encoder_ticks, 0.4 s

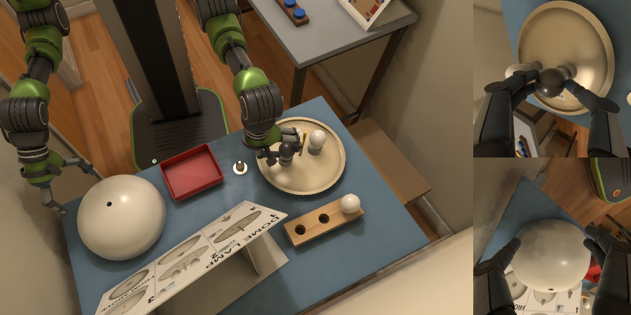R joints 0 -5 107 -12 -61 -143, 521 -213 82, 13 20 -97, -86 51 -1, 99, tips 0 -59 146, 12 58 147, -12 58 147. L joints 7 11 90 5 -101 84, 529 342 81, 0 57 -82, 0 -82 -57, 39, tips 0 28 144, 12 -28 146, -12 -28 146. Torso joints 659. Base. Camera 933 168 868, -46 5 -89, 20 98 -5
2048,1994,3265,1917,1351,423,99,0,-59,146,12,58,147,-12,58,147,2123,2169,3073,2107,896,3006,39,0,28,144,12,-28,146,-12,-28,146,659,0,0,2048

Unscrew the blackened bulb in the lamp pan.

2049,1993,3267,1918,1351,422,99,0,-59,146,12,58,147,-12,58,147,2162,2294,2899,2085,999,3669,24,0,3,135,12,-7,140,-12,-8,140,659,0,0,2048
